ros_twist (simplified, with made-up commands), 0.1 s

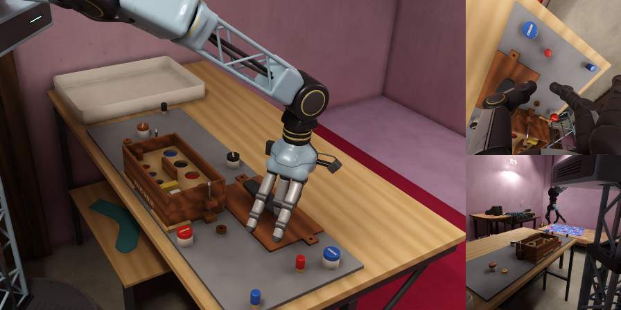R 823 -20 169, -4 -1 -100, -30 -96 2, 24, tips 0 -25 176, 30 125 157, 0 23 178, -30 125 157. Camera 889 -1025 891, -16 85 -51, 98 20 2

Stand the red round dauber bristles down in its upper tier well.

twist: {linear: {x: 0.109, y: -0.068, z: -0.128}, angular: {x: 0.02, y: -0.07, z: 0.00}}
gripper: {position: 0.024}
thumb: {thumb_x: 0.000, thumb_y: 0.000, thumb_z: 0.000}
index: {index_x: 0.000, index_y: 0.000, index_z: 0.000}
middle: {middle_x: 0.000, middle_y: 0.000, middle_z: 0.000}
ring: {ring_x: 0.000, ring_y: 0.000, ring_z: 0.000}
